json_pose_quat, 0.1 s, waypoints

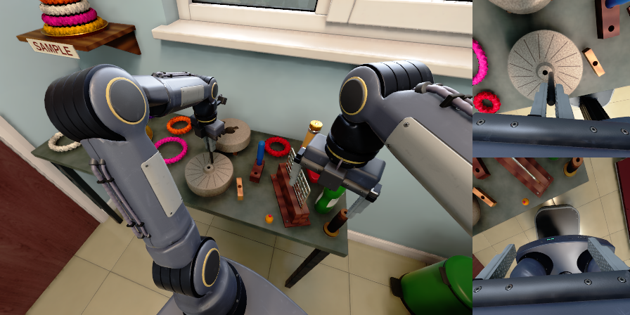R 306 46 343, 0 0 -100, 0 -100 0, 110. L 373 433 189, 0 0 -100, 0 -100 0, 11. Base. Camera 34 50 689, 53 41 -74, 62 -79 0
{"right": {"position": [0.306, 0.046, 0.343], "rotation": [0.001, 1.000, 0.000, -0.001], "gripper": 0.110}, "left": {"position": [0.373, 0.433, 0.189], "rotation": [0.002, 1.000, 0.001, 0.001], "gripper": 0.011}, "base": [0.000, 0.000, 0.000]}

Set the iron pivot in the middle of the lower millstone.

{"right": {"position": [0.305, 0.046, 0.343], "rotation": [0.001, 1.000, 0.000, 0.000]}, "left": {"position": [0.363, 0.447, 0.176], "rotation": [0.001, 1.000, 0.000, 0.000], "gripper": 0.000}, "base": [-0.001, 0.000, 0.000]}
